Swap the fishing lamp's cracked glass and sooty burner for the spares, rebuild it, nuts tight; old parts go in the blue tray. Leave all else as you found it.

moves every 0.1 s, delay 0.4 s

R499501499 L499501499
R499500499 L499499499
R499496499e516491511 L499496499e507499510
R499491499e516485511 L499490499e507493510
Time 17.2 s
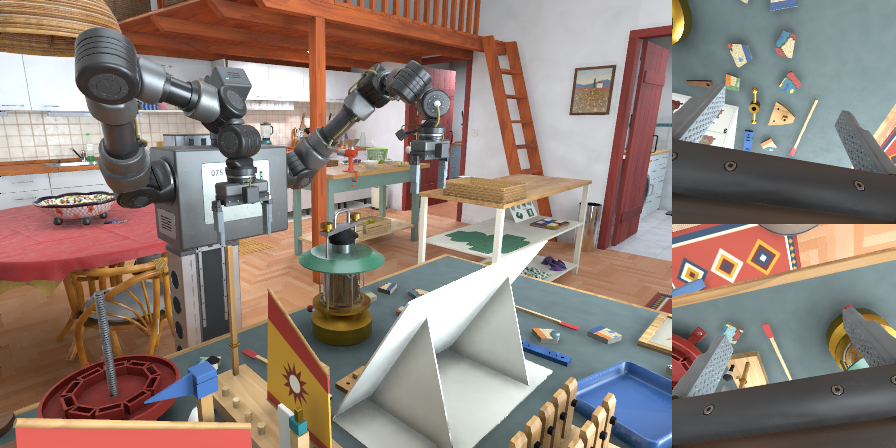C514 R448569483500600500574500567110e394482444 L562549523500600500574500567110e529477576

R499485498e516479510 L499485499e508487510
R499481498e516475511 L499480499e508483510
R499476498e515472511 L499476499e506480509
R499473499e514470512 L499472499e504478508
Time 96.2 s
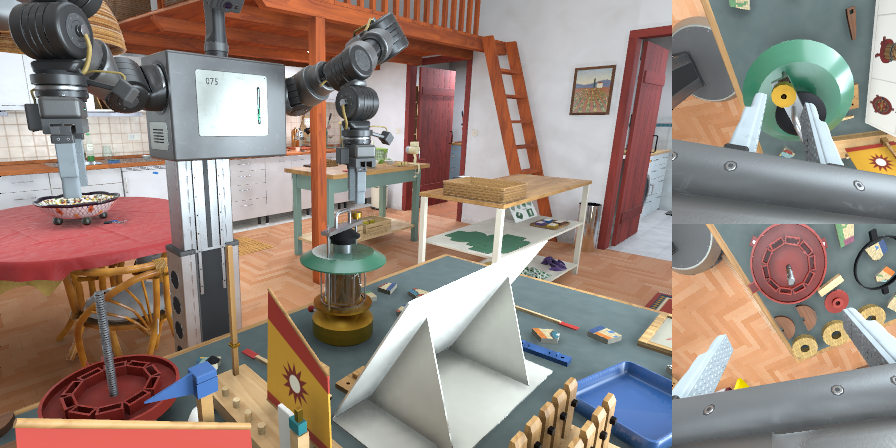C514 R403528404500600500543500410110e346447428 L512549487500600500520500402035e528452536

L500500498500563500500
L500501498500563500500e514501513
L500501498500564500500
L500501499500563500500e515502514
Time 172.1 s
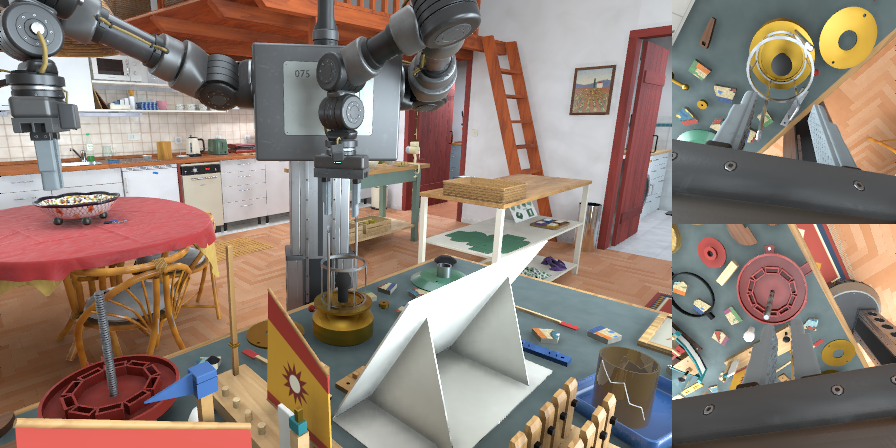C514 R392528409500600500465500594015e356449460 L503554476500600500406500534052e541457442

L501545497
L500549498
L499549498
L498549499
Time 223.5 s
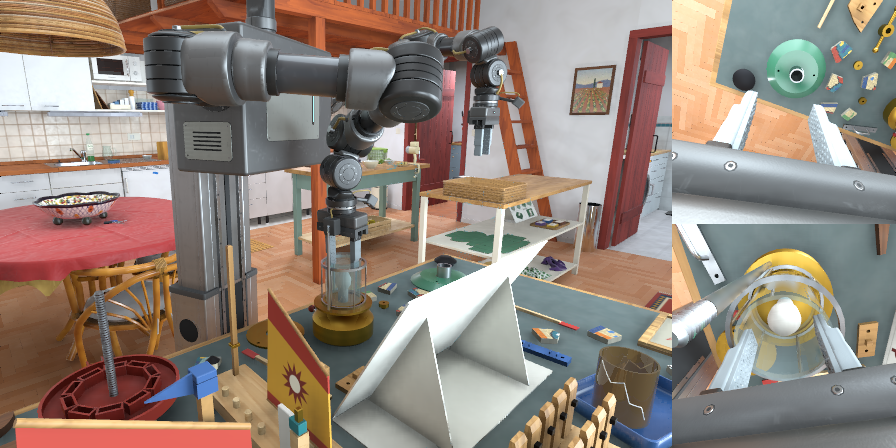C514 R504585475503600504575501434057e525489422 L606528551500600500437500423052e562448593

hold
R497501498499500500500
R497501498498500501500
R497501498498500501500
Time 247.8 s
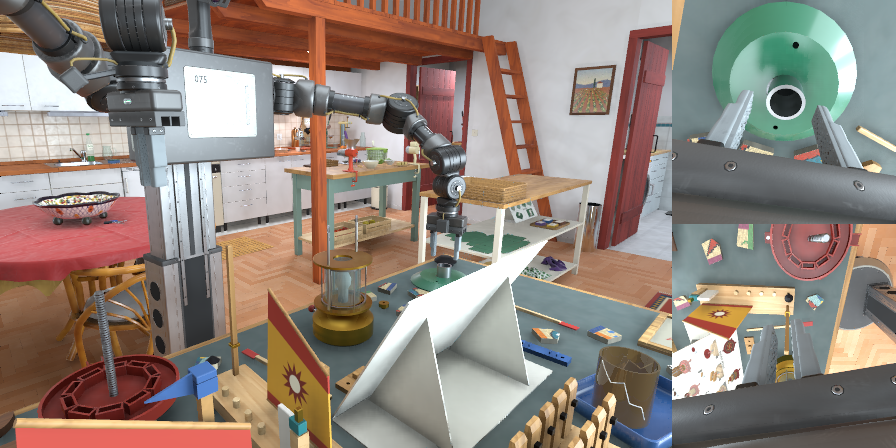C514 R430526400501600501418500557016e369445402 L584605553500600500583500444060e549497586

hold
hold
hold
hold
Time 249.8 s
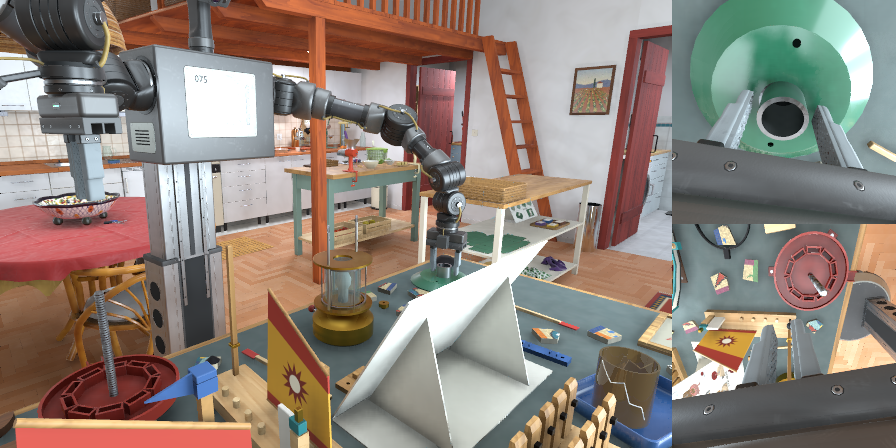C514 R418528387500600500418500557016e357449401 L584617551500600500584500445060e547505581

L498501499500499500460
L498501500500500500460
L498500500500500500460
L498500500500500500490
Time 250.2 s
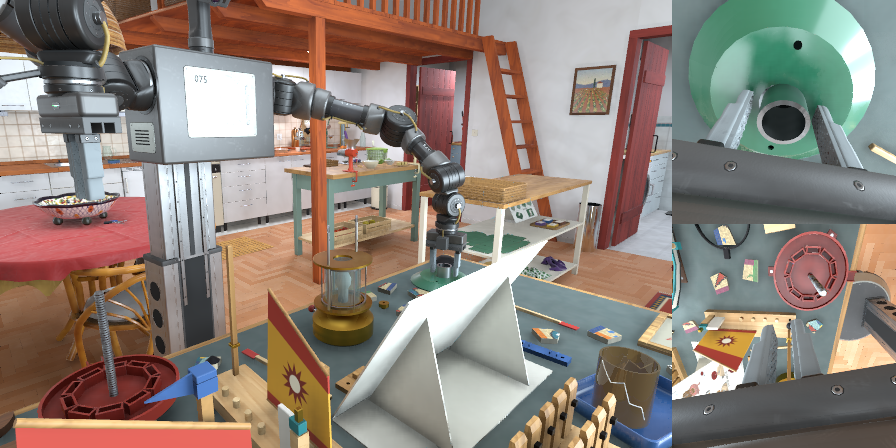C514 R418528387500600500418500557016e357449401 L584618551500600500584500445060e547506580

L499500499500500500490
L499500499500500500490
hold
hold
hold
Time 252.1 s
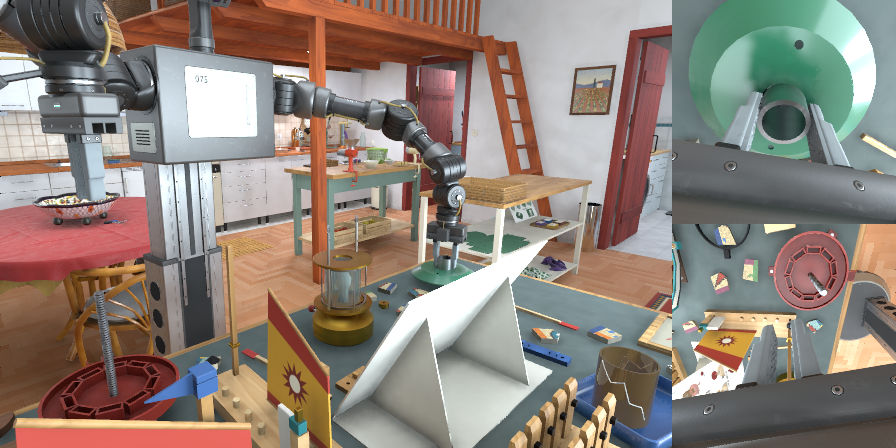C514 R418528387500600500418500557016e357449401 L584609552500600500584499446043e548502584

R500502498 L496438496
L493439493
L488440489
L483442483
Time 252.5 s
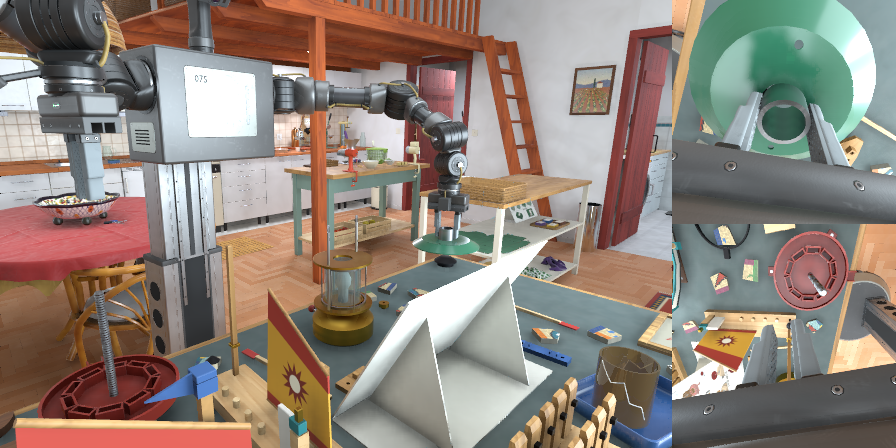C514 R418528387500600500418500557016e357449401 L584585552501600500584499446043e550486591

L477446477e495469501
L472450472e493465496
L467455468e492463492
L464461465e492470490
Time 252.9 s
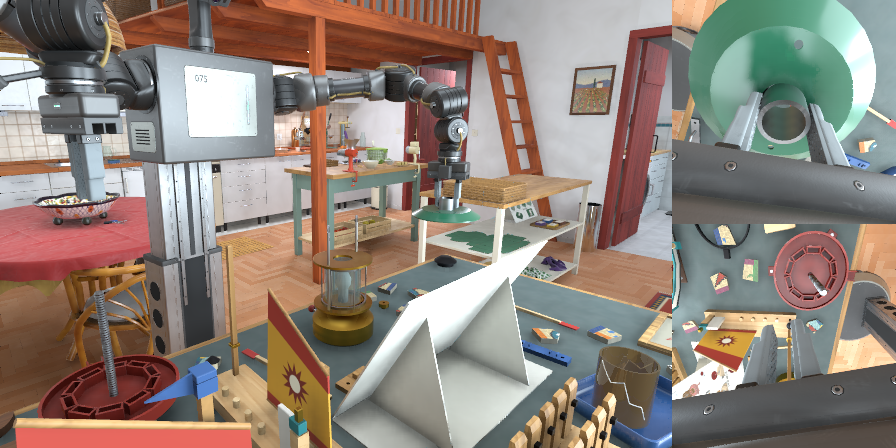C514 R418528387500600500418500557016e357449401 L582562550501600499584499446043e549473595

L461467461e492472486
L459473460e491475484
L458477458500501500500e492480482
L457482458e494488481
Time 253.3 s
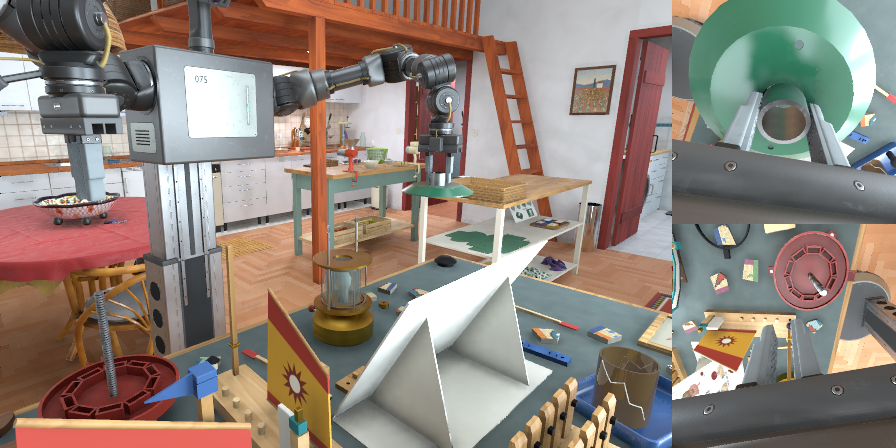C514 R418528387500600500418500557016e357449401 L571544540501600500584499446043e546459591

L456486456e495493479
L455490456e492490477
L455494456e489488475
L456496456e489491474
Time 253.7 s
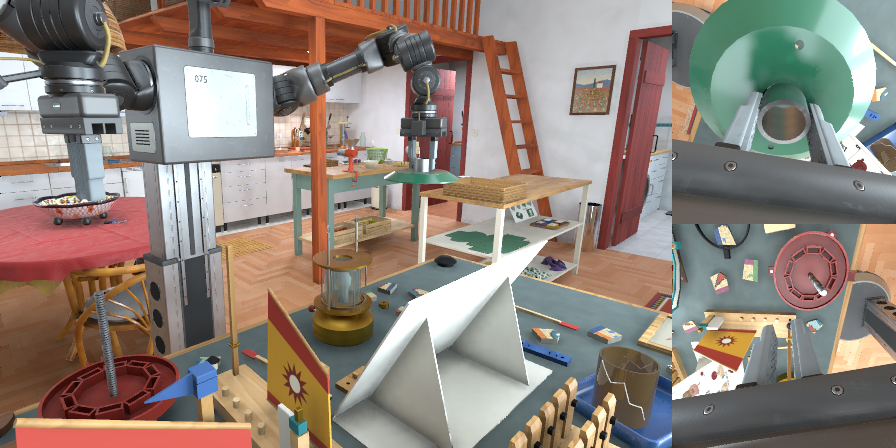C514 R418528387500600500418500557016e357449401 L556534525501600500584499445043e542447580

L455500456e491498473
L456504456e492504472
L456508456e491507471
L457512456e490509471
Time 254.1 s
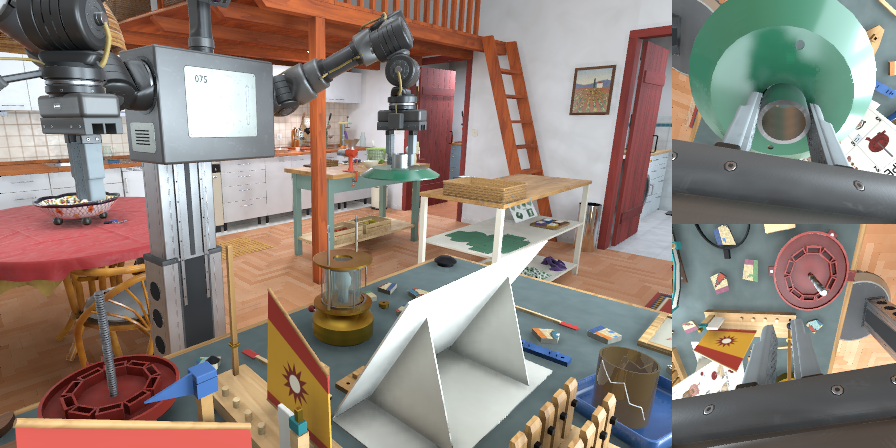C514 R418528387500600500418500557016e357449401 L539530509501600500584499445043e537442565

L458517458500501500500e490513470
L460523460e491518471
L465533466e495524476
L474541473e500529482
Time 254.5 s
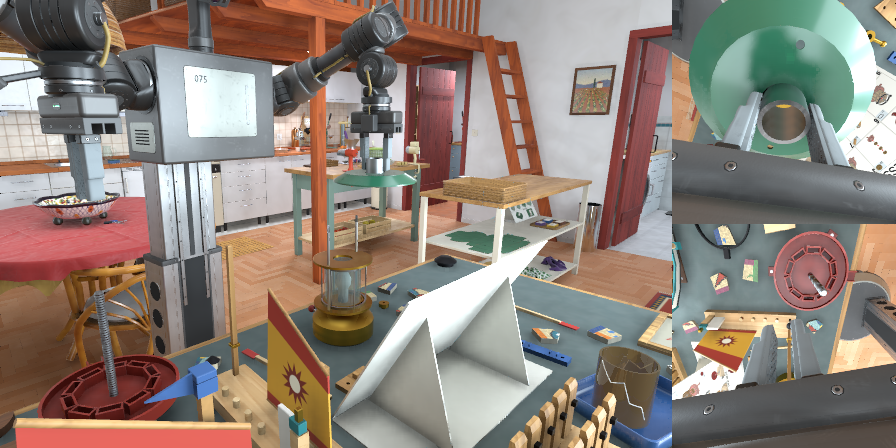C514 R418528387500600500418500557016e357449401 L521532493501600500584500445043e530442548

L486540485e509530494
L496534493
L501520499
hold
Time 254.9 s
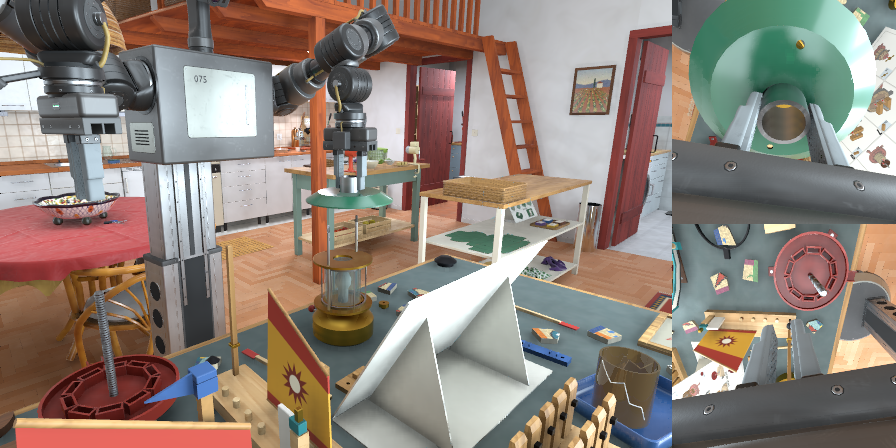C514 R418528387500600500418500557016e357449401 L507542479501600500583500445043e522448531

hold
L499500498
hold
hold
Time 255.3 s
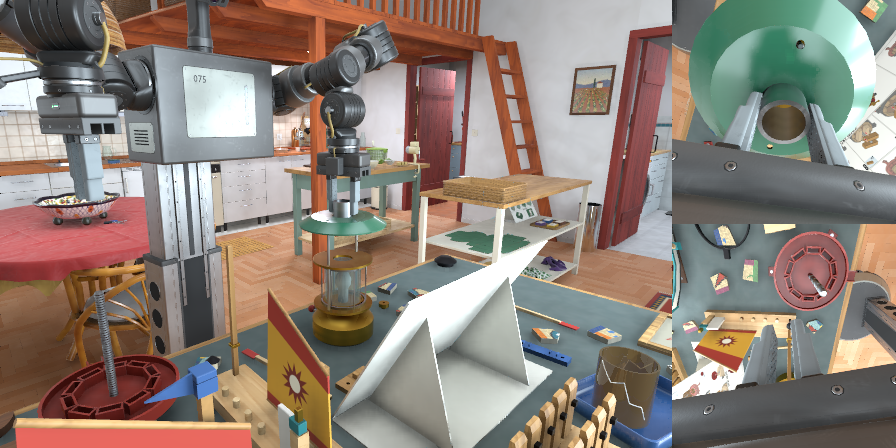C514 R418528387500600500418500557016e357449401 L504553477501600500583499445043e521459525

hold
L501500497
hold
L501501498
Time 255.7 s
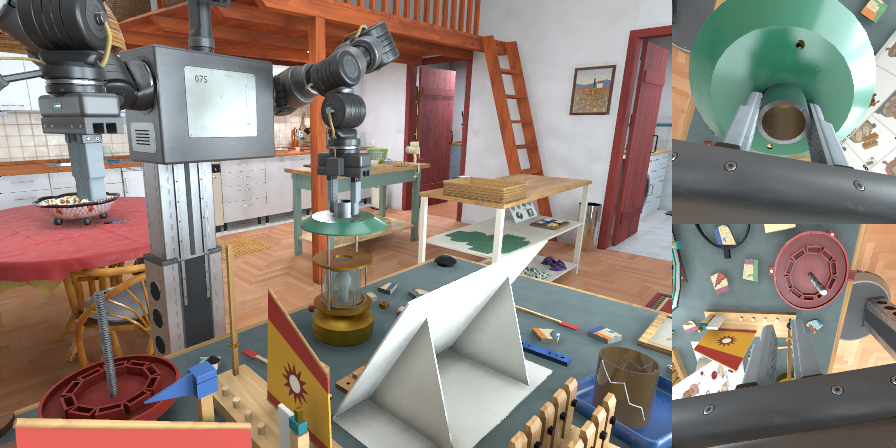C514 R418528387500600500418500557016e357449401 L504553477501600500583499445043e521459525

hold
hold
hold
L499500497500499500500
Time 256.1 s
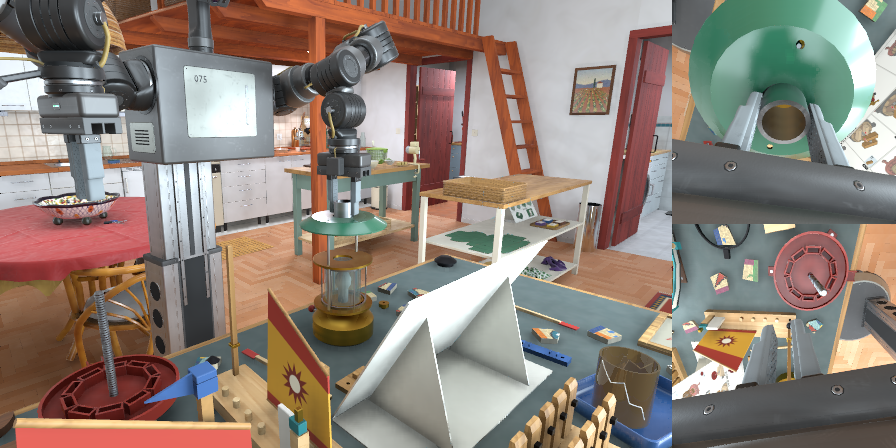C514 R418528387500600500418500557016e357449401 L505553476501600500583499445043e521459525

L499501497500498501500
L499504497500498501500
L500508498
L500510498
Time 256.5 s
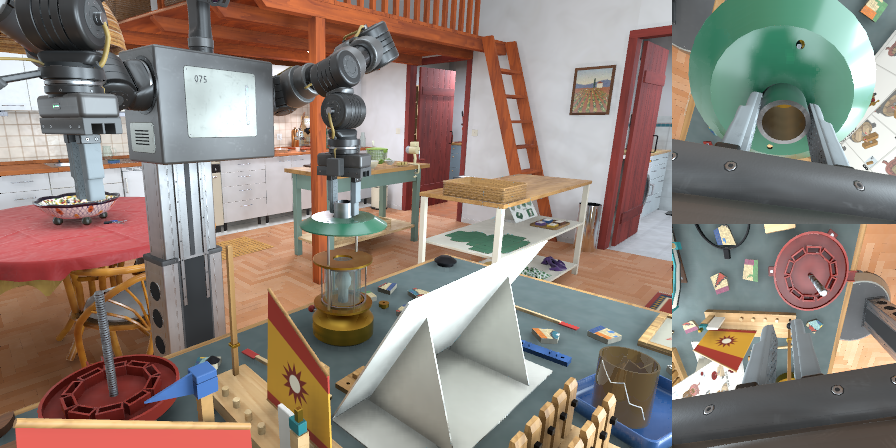C514 R418528387500600500418500557016e357449401 L504553476501600500583499445043e521459525

L500510498
L499506498
hold
hold
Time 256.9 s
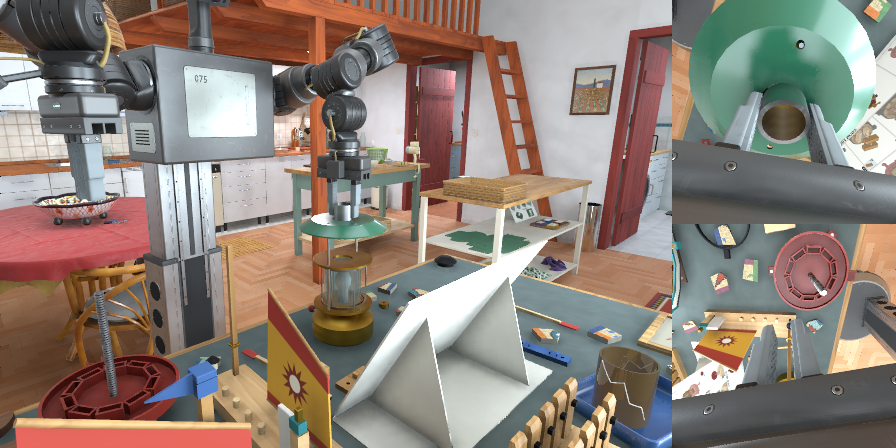C514 R418528387500600500418500557016e357449401 L504555476500600500584500446043e521460524

hold
hold
hold
L501500499
hold
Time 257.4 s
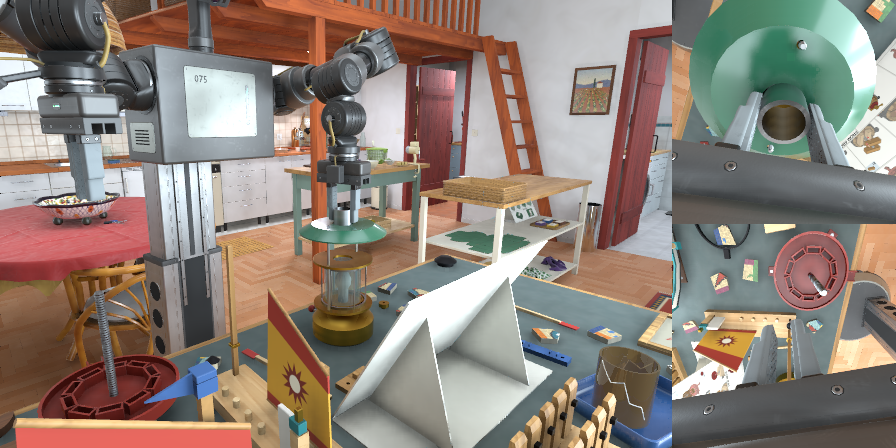C514 R418528387500600500418500557016e357449401 L504557476500600500584500446043e521462524

hold
hold
hold
L501501498
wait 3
L500500499500498500500
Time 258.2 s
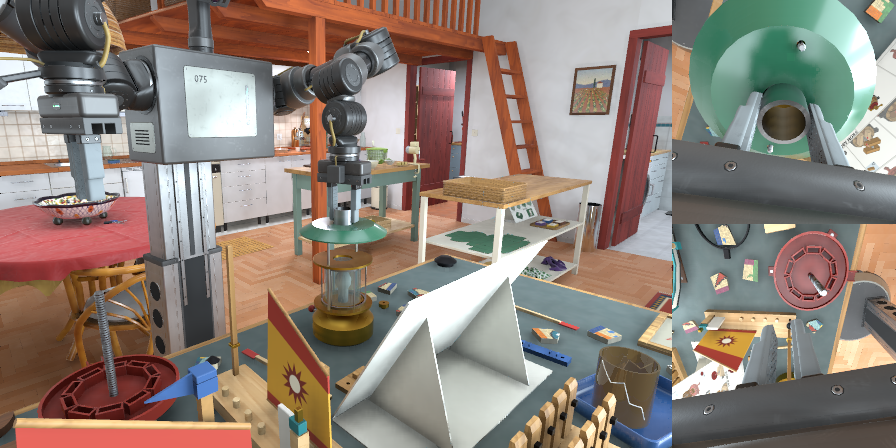C514 R418528387500600500418500557016e357449401 L504557476500600500584500446043e521462524

L500500499500497500500
hold
R500501498
hold
hold
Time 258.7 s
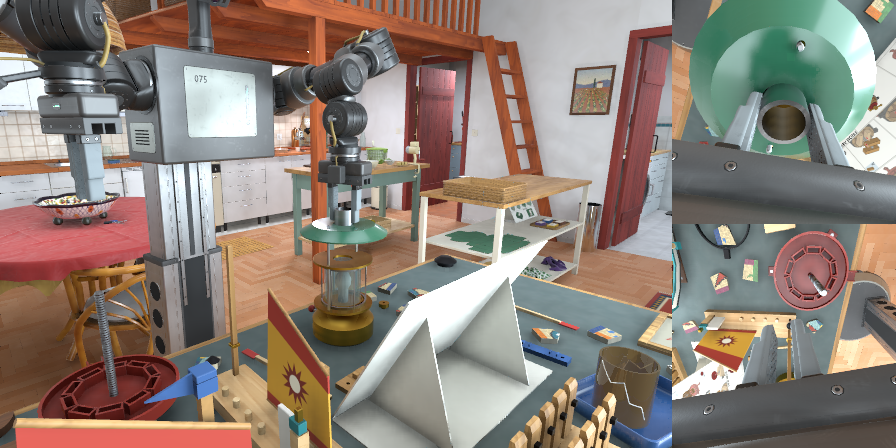C514 R418528387500600500418500557016e357449401 L505557476500600500585500447043e522462524

L499500499501501499500
hold
L499503498
L500506498
L500507498
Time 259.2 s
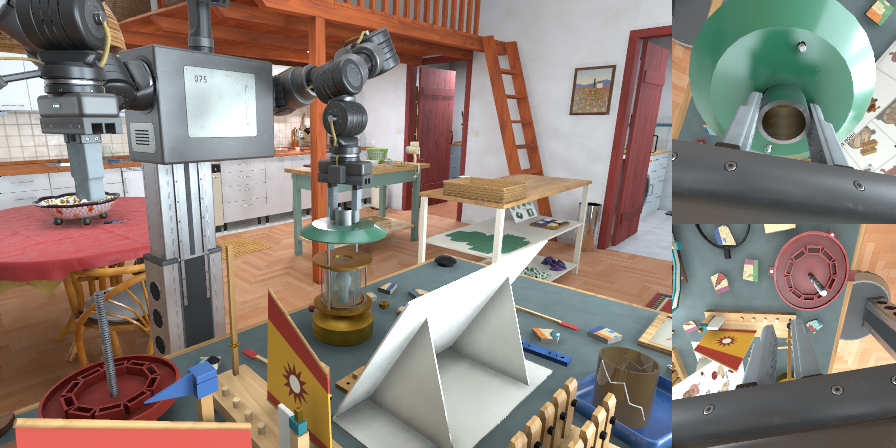C514 R418528387500600500418500557016e357449401 L505557476500600499586500449043e522462524

L500507499
hold
hold
L500500498500500500500
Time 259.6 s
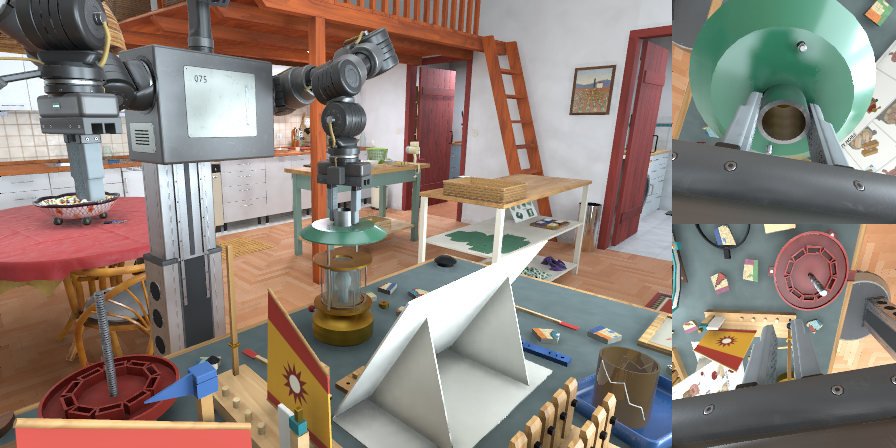C514 R418528387500600500418500557016e357449401 L505558476500600500585500448043e521463523

hold
hold
L499511498
L498521498
L498528498
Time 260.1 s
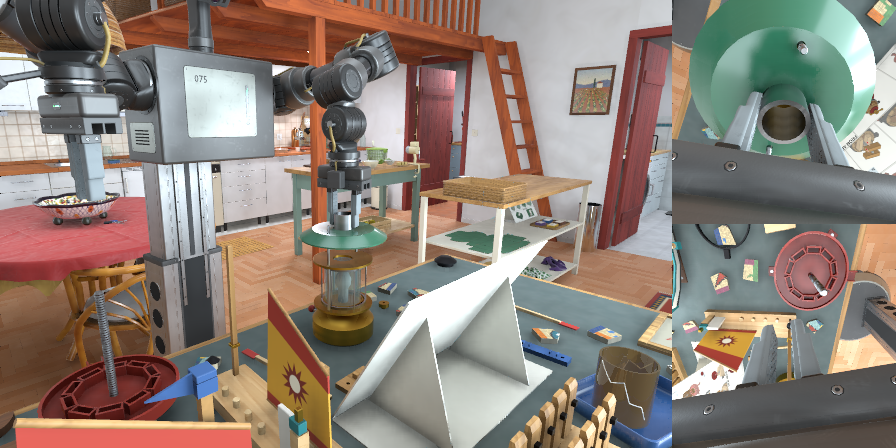C514 R418528387500600500418500557016e357449401 L505560476500600500585500448043e521464523

L498526498
L499517498
L499508499
hold
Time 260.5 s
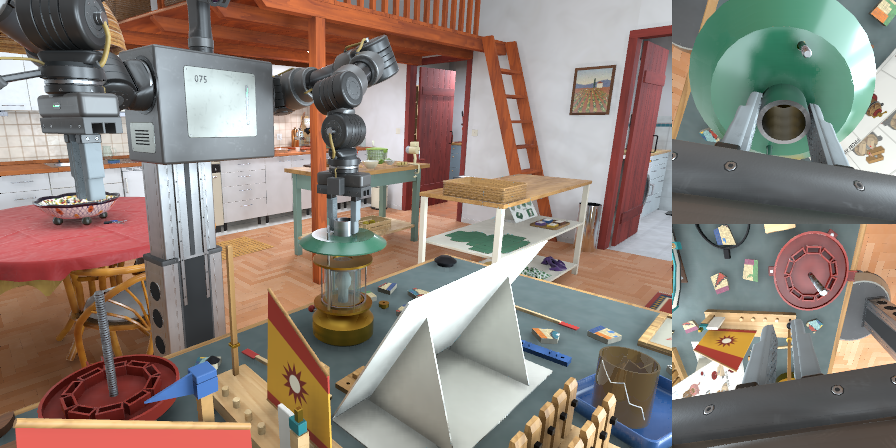C514 R418528387500600500418500557016e357449401 L504565476500600500585500448043e521467522

hold
hold
L500500498
hold
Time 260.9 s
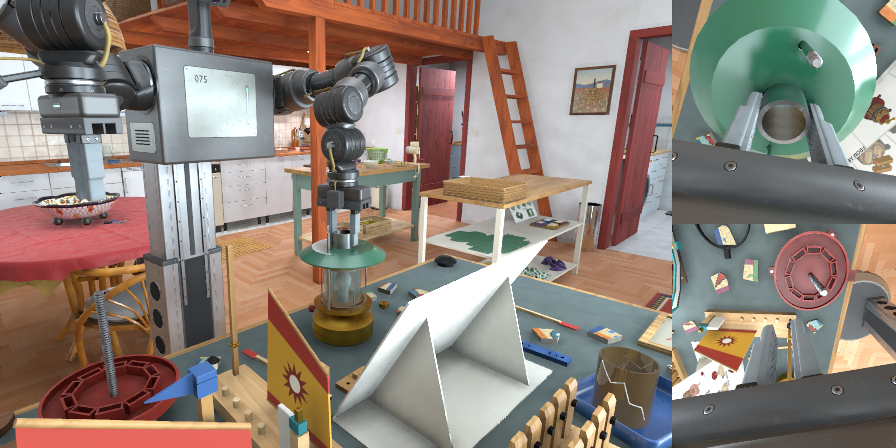C514 R418528387500600500418500557016e357449401 L504571476500600500585500448043e521472521

L500503498
L500506498
hold
hold
L500503498
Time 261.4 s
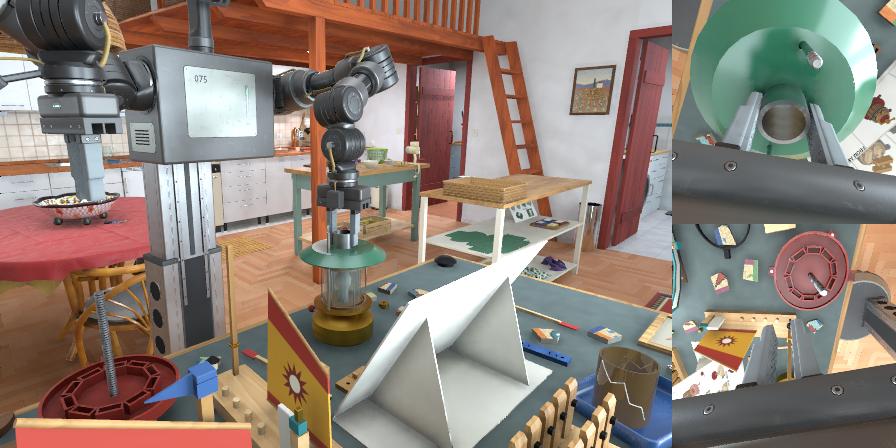C514 R418528387500600500418500557016e357449401 L504571476500600500585500448043e521472521

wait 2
L500500498
L500497498
L500496498
hold
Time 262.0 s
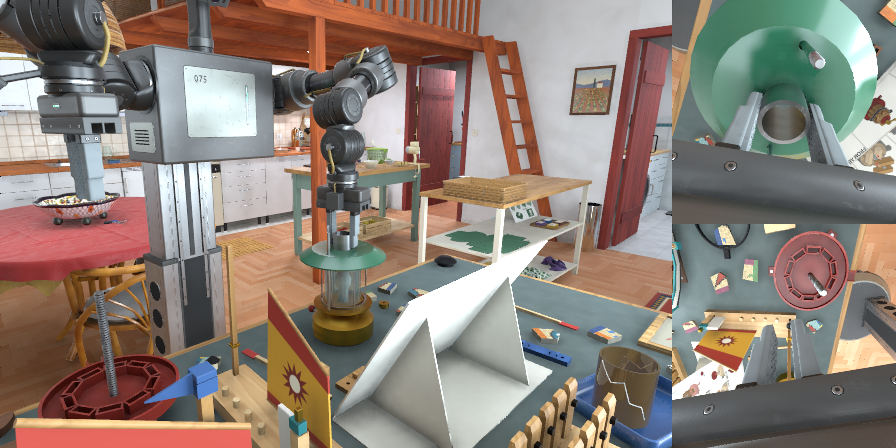C514 R418528387500600500418500557016e357449401 L504571476500600500585500448043e521473521

hold
hold
hold
hold
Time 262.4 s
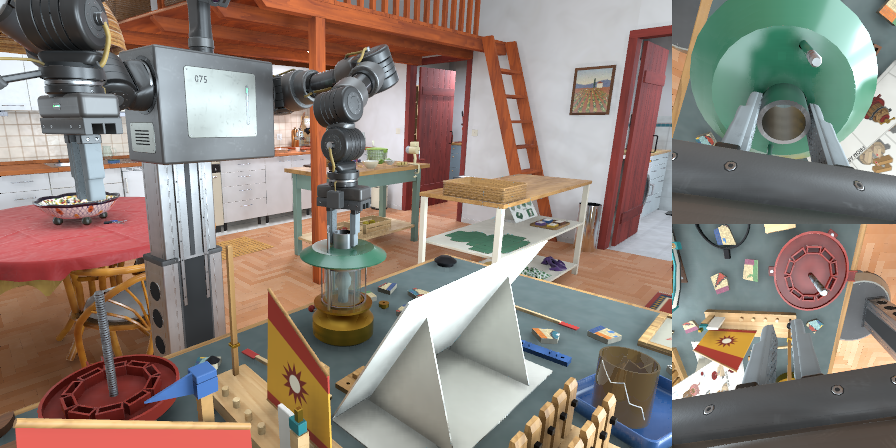C514 R418528387500600500418500557016e357449401 L504570475500600500585500448043e521472521

hold
L500502498
L499504498
L499506498
L500505498
L500503498
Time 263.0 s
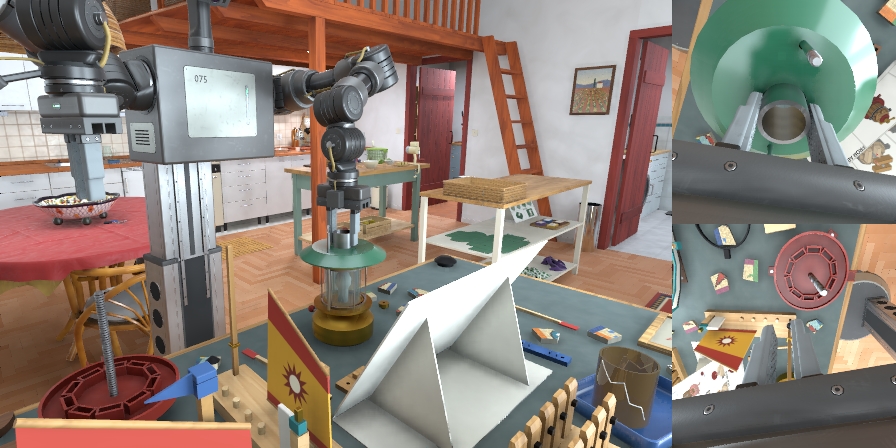C514 R418528387500600500418500557016e357449401 L504570475500600500585500448043e521472521

hold
L500501499
hold
hold
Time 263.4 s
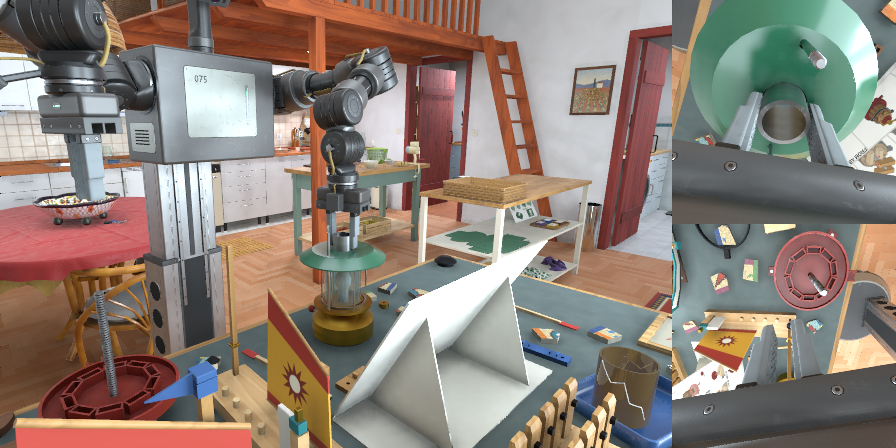C514 R418528387500600500418500557016e357449401 L504572475500600500585500448043e521473521

hold
L500503498
L500505498
hold
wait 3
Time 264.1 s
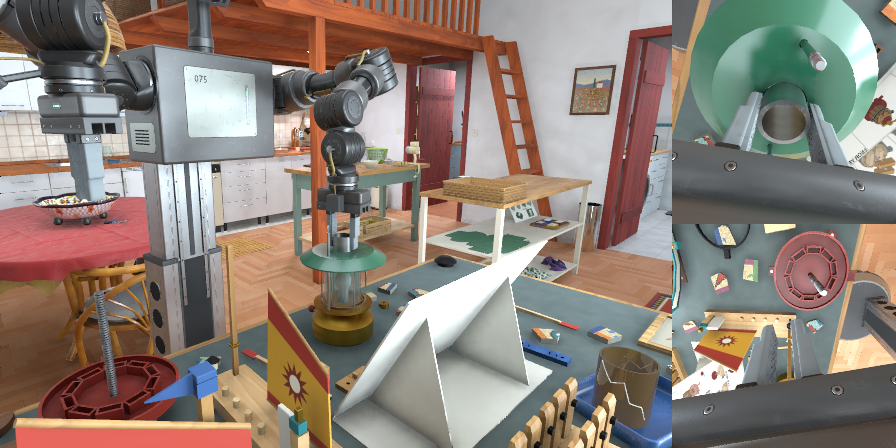C514 R418528387500600500418500557016e357449401 L504573475500600500585500448043e521474521

hold
L500502499e511497512
Le511498512
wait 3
L500503499500500500517
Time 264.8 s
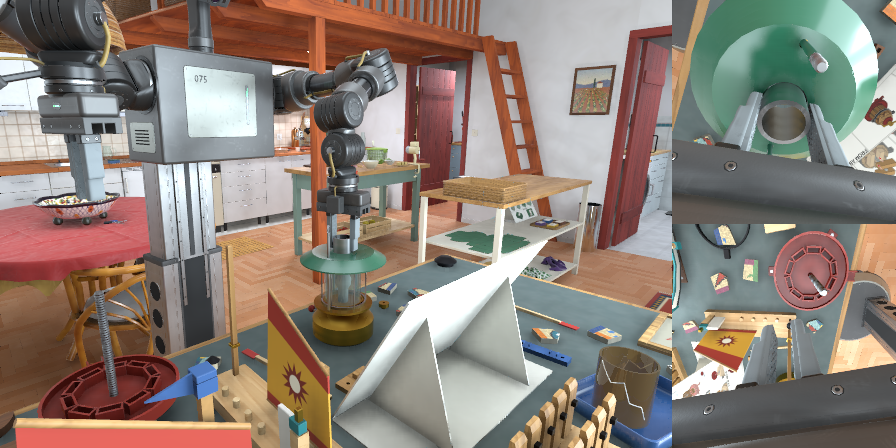C514 R418528387500600500418500557016e357449401 L504573475500600500585500448043e521474521

hold
hold
hold
hold
hold
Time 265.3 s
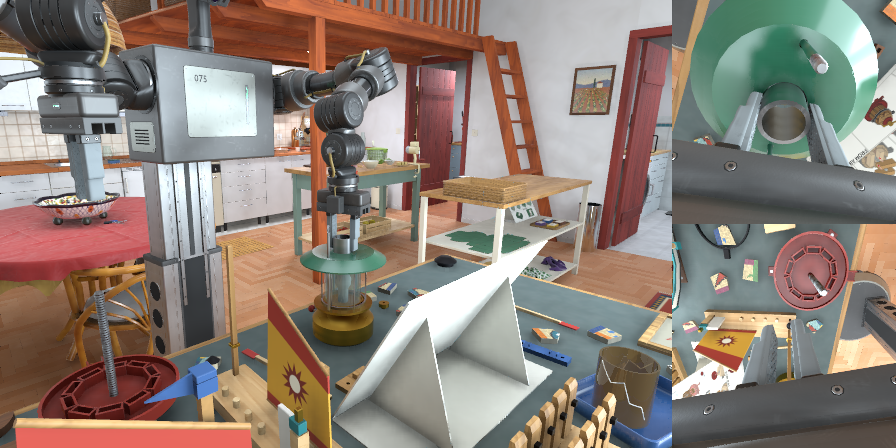C514 R418528387500600500418500557016e357449401 L504573475500600499585500448043e522474521

L499499498
L499489498
L500475498
L501458498e511466520
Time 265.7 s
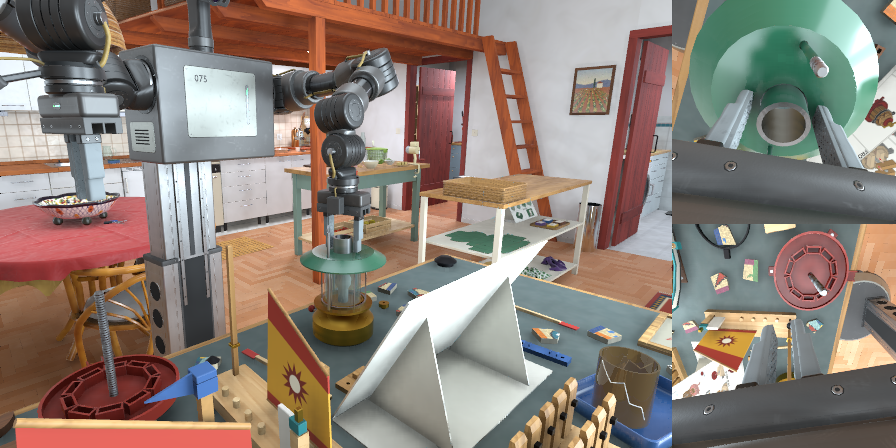C514 R418528387500600500418500557016e357449401 L504574476500600500585500448060e522474521

L501447500e510458523
L504443505
L510445512501500500531
L519455524
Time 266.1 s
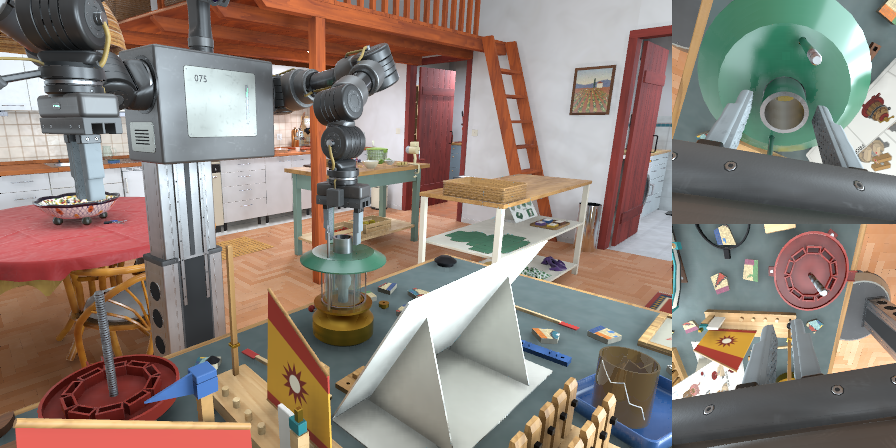C514 R418528387500600500418500557016e357449401 L504565475500600499585500448060e522468522

L527465534
L534477542e533480564
L537485546500501500500e532486567
L538493548e531492569
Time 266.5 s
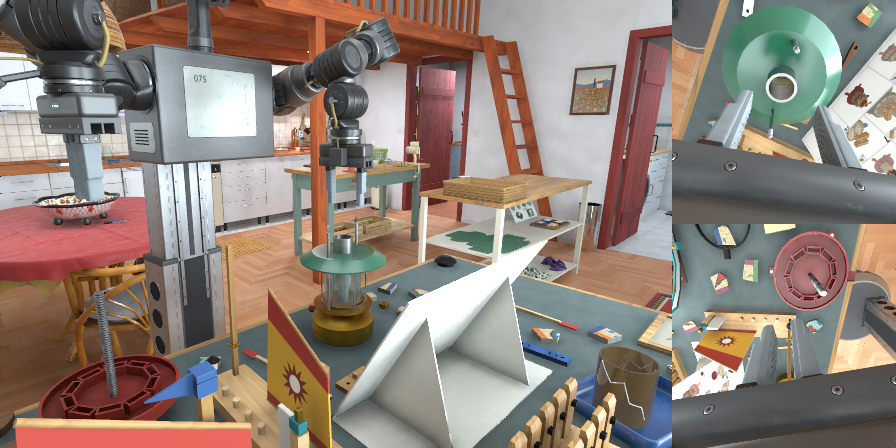C514 R418528387500600500418500557016e357449401 L506546479500600500585500448060e522456527

L538497548e528498569
L537501547e525502568
L535503546
L535506546501501500500
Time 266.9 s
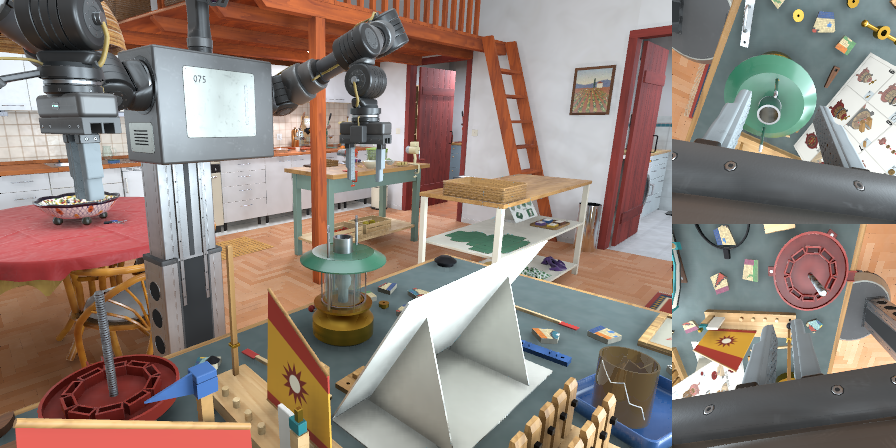C514 R418528387500600500418500557016e357449401 L519537495500600499585499447070e531447544

L535509547
L537512548
L537513547e509514563
L536515546e506516560
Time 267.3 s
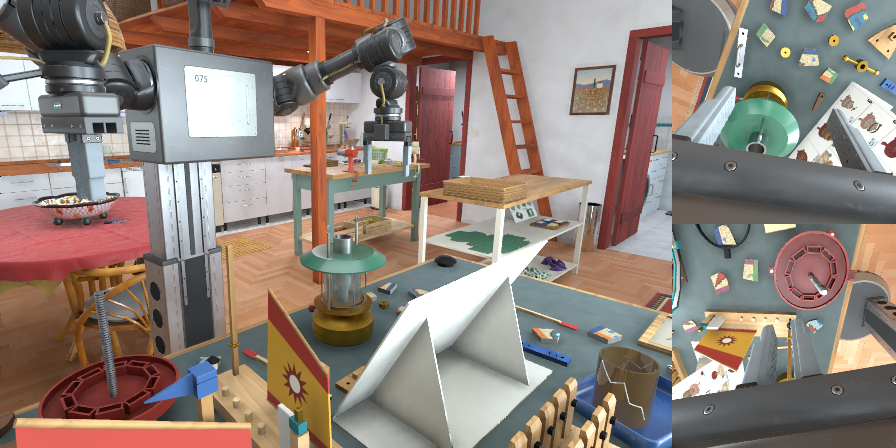C514 R418528387500600500418500557016e357449401 L536537516500600499585500447091e540447569

L534516545e503517557
L533519545e502520554
L534520544500501499500e500520551
L534523544
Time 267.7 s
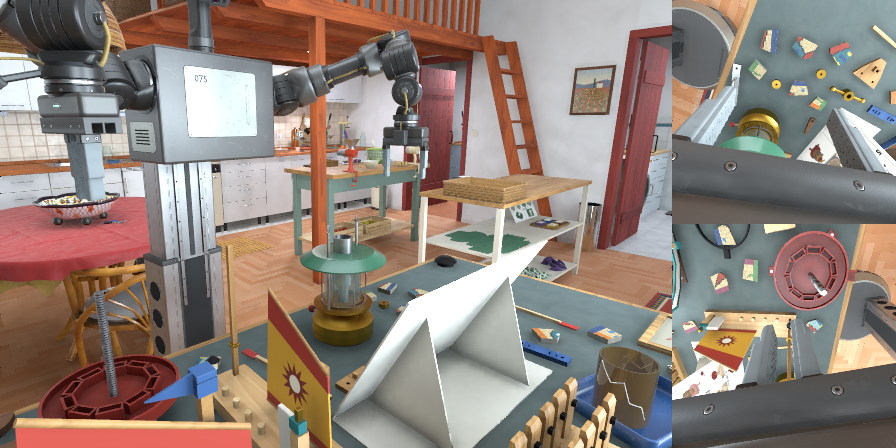C514 R418528387500600500418500557016e357449401 L548541532500600500584500446091e543450583

L534526544
L533528543
L532530542e499531532
L531532540e499533528
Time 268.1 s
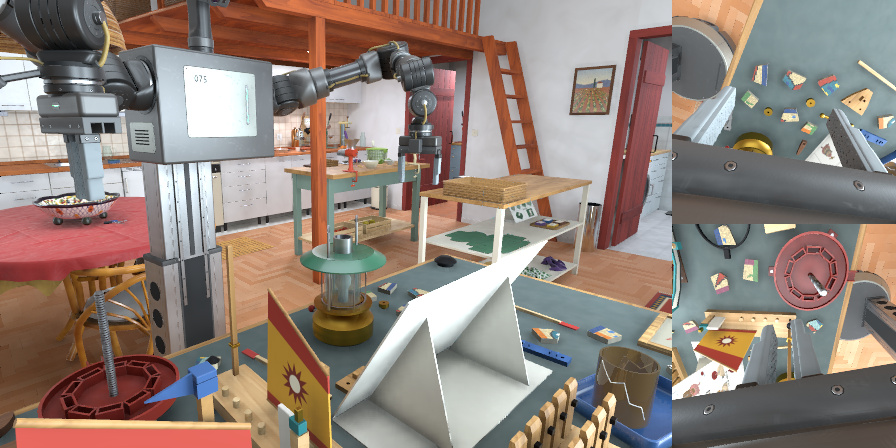C514 R418528387500600500418500557016e357449401 L562548550500600499584500445091e544455599

L529534539e499536524
L528537537e500536516
L526540535e500535512
L524544532500501500500e502535505
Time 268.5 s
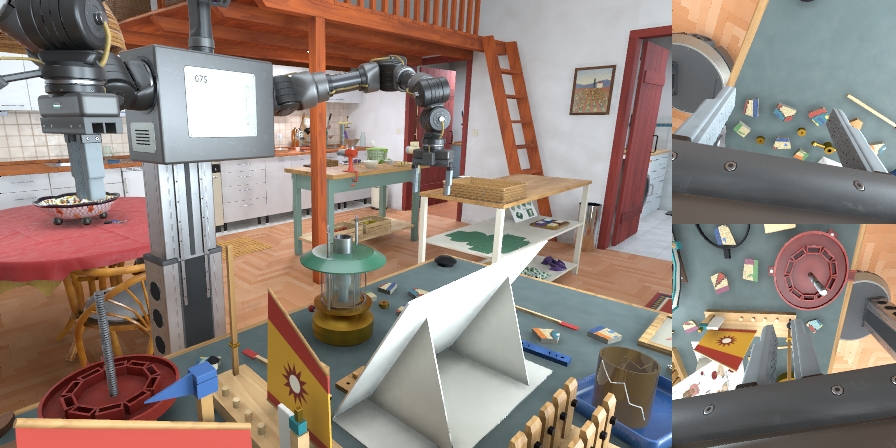C514 R418528387500600500418500557016e357449401 L575559567500600500584500445091e545464611

L522547530e503537498
L519550525
L515554521
L510556514
